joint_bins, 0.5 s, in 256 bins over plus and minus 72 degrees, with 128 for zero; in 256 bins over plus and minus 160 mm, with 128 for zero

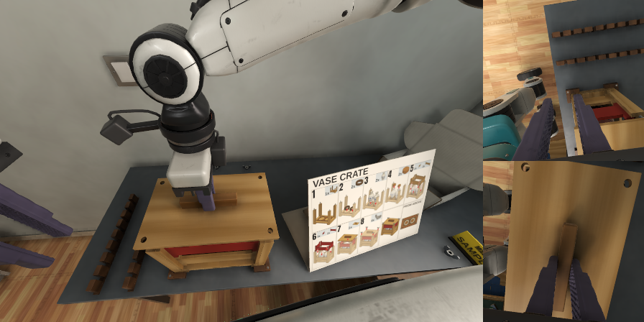R joints 129 9 -110 106 125 -69 2, 341 13 271, 0 0 -100, 99 -14 0, 18. L joints 137 64 -105 134 -57 96 -29, 281 240 328, 0 0 -100, 99 -14 0, 30. Torso joints 391. Base. Head -12 46. Camera 149 -17 581, 68 -15 -72, -21 -98 0

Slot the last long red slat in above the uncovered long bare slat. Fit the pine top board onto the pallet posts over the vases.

125 127 126 130 124 132 130 0 128 128 128 128 128 128 128 60 128 128 128 128 128 128
